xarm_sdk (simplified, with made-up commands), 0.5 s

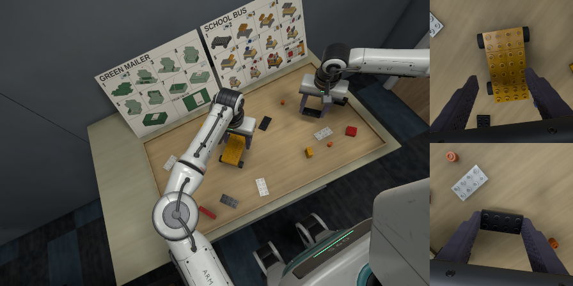R 489 -293 76, 0 0 -100, 79 61 0, 63. L 534 6 93, 0 0 -100, 78 63 0, 73. Base. Camera 240 127 811, 43 -7 -90, -50 -85 -17
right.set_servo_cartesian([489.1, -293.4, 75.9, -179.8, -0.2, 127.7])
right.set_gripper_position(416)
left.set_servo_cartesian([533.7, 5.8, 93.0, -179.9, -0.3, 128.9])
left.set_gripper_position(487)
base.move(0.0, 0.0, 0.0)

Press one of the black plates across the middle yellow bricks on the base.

right.set_servo_cartesian([469.4, -300.1, 88.8, -180.0, 0.0, 106.5])
right.set_gripper_position(350)
left.set_servo_cartesian([537.2, -1.1, 93.0, -180.1, 0.0, 129.0])
base.move(0.0, 0.1, 0.0)
